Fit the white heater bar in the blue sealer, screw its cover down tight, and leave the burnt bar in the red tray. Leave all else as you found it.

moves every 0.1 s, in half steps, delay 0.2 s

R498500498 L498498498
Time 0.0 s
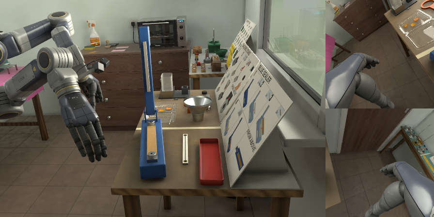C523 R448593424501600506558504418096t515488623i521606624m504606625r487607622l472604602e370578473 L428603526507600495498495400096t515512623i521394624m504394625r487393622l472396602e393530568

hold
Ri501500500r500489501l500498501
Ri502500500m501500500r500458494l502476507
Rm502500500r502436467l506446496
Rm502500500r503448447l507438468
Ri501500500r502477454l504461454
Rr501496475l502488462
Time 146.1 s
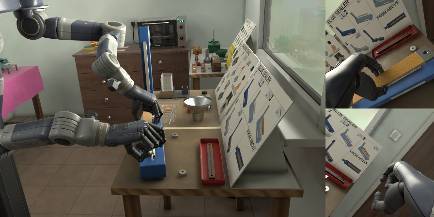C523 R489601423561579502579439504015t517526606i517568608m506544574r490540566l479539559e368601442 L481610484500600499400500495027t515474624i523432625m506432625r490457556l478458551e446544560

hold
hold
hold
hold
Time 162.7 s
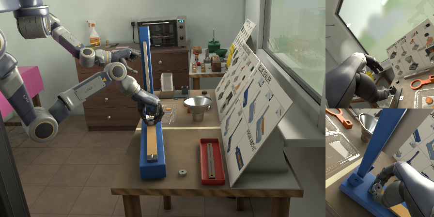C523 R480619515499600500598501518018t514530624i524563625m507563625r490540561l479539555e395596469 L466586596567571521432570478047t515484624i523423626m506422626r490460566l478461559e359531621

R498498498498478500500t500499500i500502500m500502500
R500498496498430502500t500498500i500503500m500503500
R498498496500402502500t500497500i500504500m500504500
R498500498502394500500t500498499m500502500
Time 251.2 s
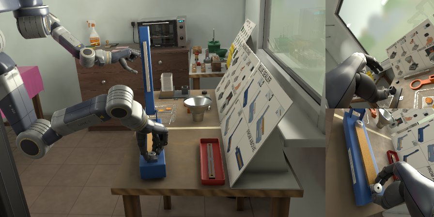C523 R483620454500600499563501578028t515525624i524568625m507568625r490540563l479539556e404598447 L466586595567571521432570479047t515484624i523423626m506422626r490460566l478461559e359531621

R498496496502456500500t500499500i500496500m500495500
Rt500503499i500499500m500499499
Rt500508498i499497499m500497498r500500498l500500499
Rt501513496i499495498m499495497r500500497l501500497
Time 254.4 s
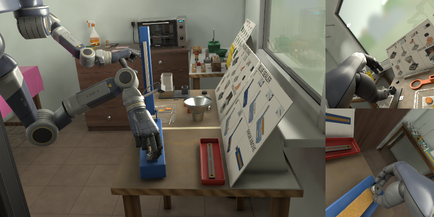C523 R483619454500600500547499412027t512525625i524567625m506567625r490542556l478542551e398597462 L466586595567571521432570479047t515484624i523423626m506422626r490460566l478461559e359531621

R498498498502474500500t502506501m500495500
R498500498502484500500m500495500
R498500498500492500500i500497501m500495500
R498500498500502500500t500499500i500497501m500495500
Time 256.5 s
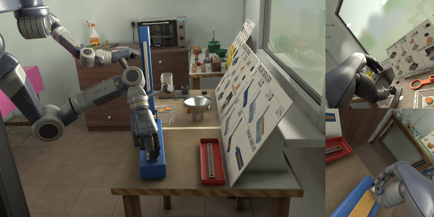C523 R483619454500600500526500403019t512528624i524561625m506562626r490540560l479540554e403595466 L466586595567571521432570478047t515484624i523423626m506422626r490460566l478461559e359531621

Rt500495500i500507500m500507500r500500501l501500501
Rt502493500i500509500m500509500r500500502l500500502
Rt503496500r500500502l500500503
Rr500500502l500500503
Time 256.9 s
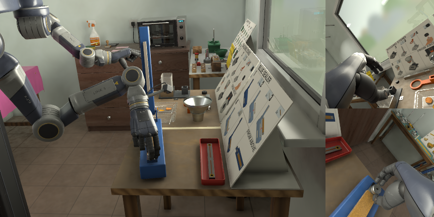C523 R483619454500600500526500403029t512523624i524567625m507568626r490540561l479539555e403595466 L466586595567571521432570479047t515484624i523423626m506422626r490460566l478461559e359531621

Rr500500502
Rr500500502
Rr500500502l500500501
R498494498
R498480498r500500501
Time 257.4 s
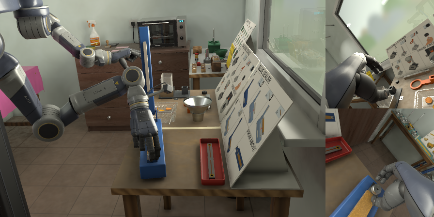C523 R483619454500600500526500403038t514520624i524573625m507573626r490540564l479539559e403595466 L466586595567571521432570478047t515484624i523423626m506422626r490460566l478461559e359531621

R498460498
R496442496500496496500
R493438493495488494500t501494500i500507500m500506499
R489456487491478491500
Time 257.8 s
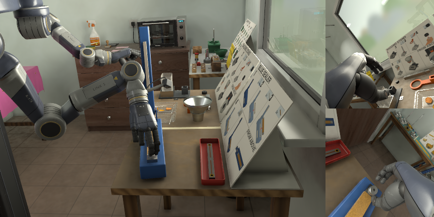C523 R483613454500600500526500403038t514520624i524573625m507573626r490540565l478539559e404594467 L466586595567571521432570478047t515484624i523423626m506422626r490460566l478461559e359531621

R486478481491472485500m500505500
R486486481491468485500t500498500
R486486479489468485500
R486488481488468483500
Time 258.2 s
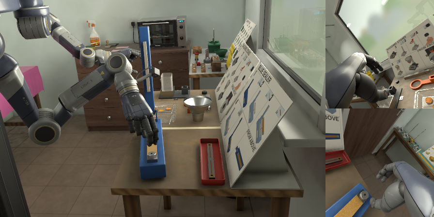C523 R482605452508600495540492409049t515515624i524579625m507579625r490540565l478539559e400596463 L466586596567571521432570478047t515484624i523423626m506422626r490460566l478461559e359531621

R486488481488470483500
R486486479489470485500
R486486479489468485500
R484488479491468485500
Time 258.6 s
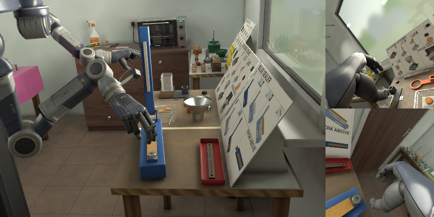C523 R479602447522597490559478422050t515514624i524579625m507579625r490540565l478539559e389601453 L466586595567571521432570479047t515484624i523423626m506422626r490460566l478461559e359531621

R484488479491470485500
R486488479488470483500
R486488479488468483500
R486488479491468485500
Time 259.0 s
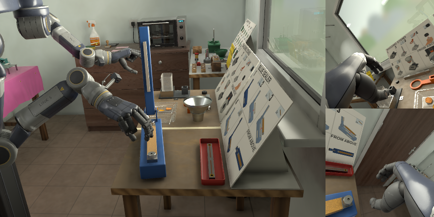C523 R477599443538592489574463444050t515514624i524579625m507579625r490540565l478539559e375602441 L466586595567571521432570479047t515484624i523423626m506422626r490460566l478461559e359531621

R486488477491470485500e437474444
R486488479488470483500
R486488479488468483500
R486488477491468485500
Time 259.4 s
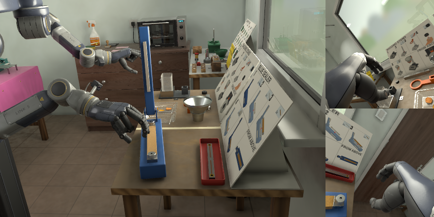C523 R474596438551586492580450466050t515514624i524579625m507579625r490540565l478539559e361598429 L466585595567571521432570479047t515484624i523423626m506422626r490460566l478461559e359531621

R486486479491470485500
R488488479491472485500
R490490481491474485500
R493492485493480489500
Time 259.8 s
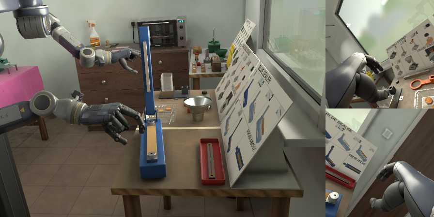C523 R472593434562579498578439490050t515514624i524579625m507579625r490540565l478539559e348589417 L466586595567571521432570479047t515484624i523423626m506422626r490460566l478461559e359531621

R493494491497488494500
hold
R498498498500498498500
hold
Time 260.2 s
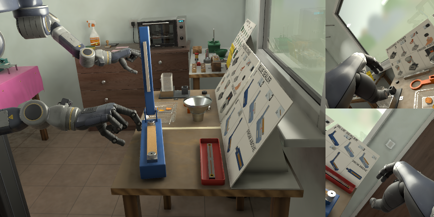C523 R471591432566575503575434503050t515514624i524579625m507579625r490540565l478539559e343581406 L466585595567571521432570479047t515484624i523423626m506422626r490460566l478461559e359531621

hold
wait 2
R500502500
hold
R498500498
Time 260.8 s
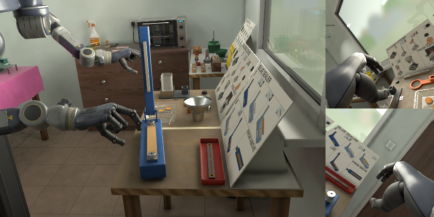C523 R471591432567574504574433504050t515514624i524579625m507579625r490540565l478539559e343580406 L466585595567571521432570479047t515484624i523423626m506422626r490460566l478461559e359531621

hold
hold
hold
hold
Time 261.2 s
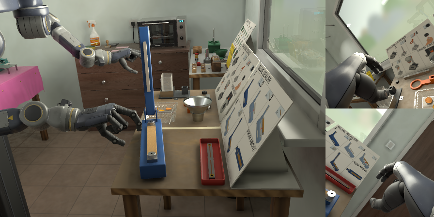C523 R471591432567574504574433503050t515514624i524579625m507579625r490540565l478539559e343580406 L466585595567571521432570479047t515484624i523423626m506422626r490460566l478461559e359531621

hold
hold
hold
hold
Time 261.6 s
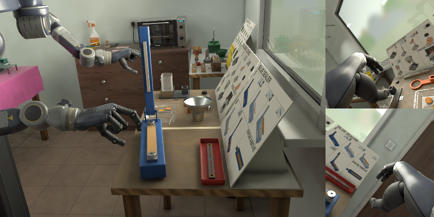C523 R471591432567574504574433504050t515514624i524579625m507579625r490540565l478539559e343580406 L466585595567571521432570479047t515484624i523423626m506422626r490460566l478461559e359531621

done
